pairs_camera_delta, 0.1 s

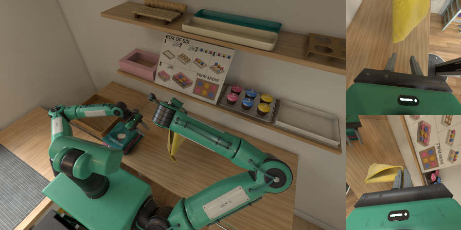R 11 -22 787, 18 -10 98, 51 -84 -18, 5. L -167 102 1066, 67 65 35, -45 74 -50, 39. Base. Camera 1091, 0 -66 -75

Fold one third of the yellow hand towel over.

R: position x=-5 y=-21 z=-24 rotation rx=+2.9 ry=-0.1 rz=+0.7 grip=+1 | L: position x=+0 y=+1 z=-2 rotation rx=-2.8 ry=+1.6 rz=-2.1 | base forward=+0 left=+0 turn_left=+0.0
